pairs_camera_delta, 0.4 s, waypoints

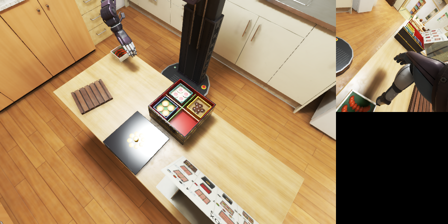R -230 -368 1036, -6 42 91, 73 64 -24, 81, tips 13 -19 99, 18 98 100, 4 98 101, -10 99 98, -24 95 80. Base. Camera 879, 2 -46 -89

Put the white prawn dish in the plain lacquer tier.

position x=-69 y=-45 z=+65 rotation rx=-2.7 ry=+2.2 rz=-0.9 thumb thumb_x=+1 thumb_y=+0 thumb_z=+0 index index_x=+0 index_y=+0 index_z=+0 middle middle_x=+0 middle_y=+0 middle_z=+0 ring ring_x=+0 ring_y=+0 ring_z=+0 little little_x=+0 little_y=+0 little_z=+0
